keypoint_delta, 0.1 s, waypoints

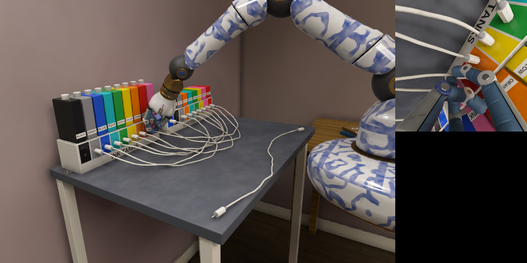R -168 292 946, -47 83 31, -69 -56 45, 23, tips 0 28 100, 8 -13 141, -9 -13 141. Base. Camera 352, -1 31 95, 100 4 0

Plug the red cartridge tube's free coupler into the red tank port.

R500505500487489510511508494t500500500i489512500m511512501 B501500501
